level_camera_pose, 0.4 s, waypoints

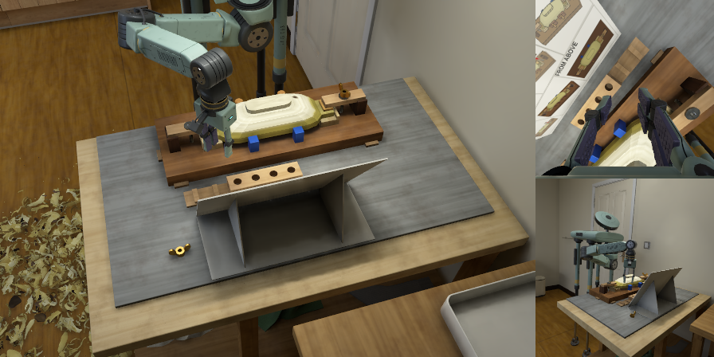R -113 956 883, 1 100 1, -82 0 57, 42. Base. Camera 1120, 1 78 63, 100 -1 0
R472739471501600501418500557042 B500500500

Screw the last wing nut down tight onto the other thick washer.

R441743444500600500439500579042
